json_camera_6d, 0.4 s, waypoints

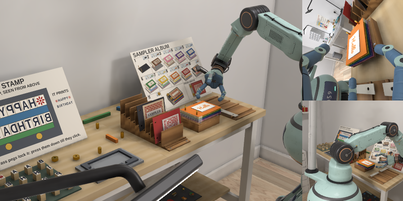R 259 -37 2013, -31 59 -74, 9 80 60, 97, tips 0 -58 148, 48 28 148, -48 28 148. Base. Camera 821, 1 -93 -38
{"arm": {"position": [0.259, -0.037, 2.013], "rotation": [-0.946, -0.119, 0.303, 0.090, 0.798, 0.596], "gripper": 0.097, "thumb": [0.000, -0.058, 0.148], "index": [0.048, 0.028, 0.148], "middle": [-0.048, 0.028, 0.148]}, "base": [0.000, 0.000, 0.000]}

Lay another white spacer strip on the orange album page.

{"arm": {"position": [0.284, -0.036, 2.013], "rotation": [-0.977, -0.118, 0.176, 0.073, 0.591, 0.804], "gripper": 0.131, "thumb": [0.000, -0.075, 0.147], "index": [0.064, 0.037, 0.146], "middle": [-0.064, 0.037, 0.146]}, "base": [0.000, 0.000, 0.000]}
